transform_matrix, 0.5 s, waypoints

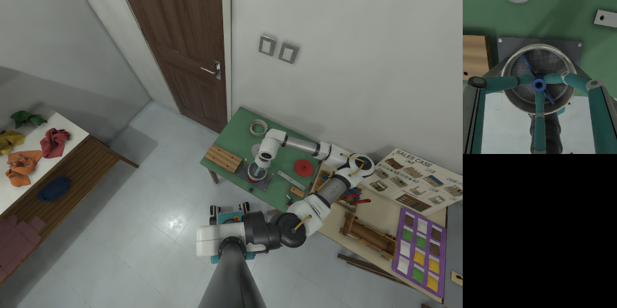R 358 -201 158, -2 1 -100, -89 -45 1, 16, tips 0 -15 198, 11 7 198, -12 7 199. Base. Camera 87 -14 1080, 39 -3 -92, -9 -100 0
matrix: 0.453 -0.891 -0.022 0.358 -0.891 -0.453 0.015 -0.201 -0.023 0.013 -1.000 0.158; gripper: 0.016; thumb: 0.000 -0.015 0.198; index: 0.011 0.007 0.198; middle: -0.012 0.007 0.199
base: 0.000 0.000 0.000

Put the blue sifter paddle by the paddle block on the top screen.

matrix: 0.453 -0.891 -0.022 0.364 -0.891 -0.453 0.015 -0.201 -0.023 0.013 -1.000 0.184; gripper: 0.021; thumb: 0.000 -0.018 0.198; index: 0.014 0.009 0.199; middle: -0.015 0.009 0.199
